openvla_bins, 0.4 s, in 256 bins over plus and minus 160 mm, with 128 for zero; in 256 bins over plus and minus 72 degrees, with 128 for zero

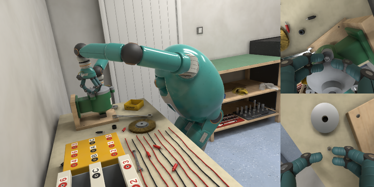R -248 81 1381, 12 95 30, -12 31 -94, 18, tips 0 -18 130, 12 17 130, -12 17 130. L -260 -3 1111, 14 91 40, -91 -4 41, 13, tips 0 16 130, 12 -14 131, -12 -14 131. Base. Camera 1282, -12 -95 -29

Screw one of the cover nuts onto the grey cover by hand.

128 128 128 128 128 128 37 128 128 128 128 128 128 128 128 128 124 129 127 116 52 95 27 128 128 128 128 128 128 128 128 128 128 128 128
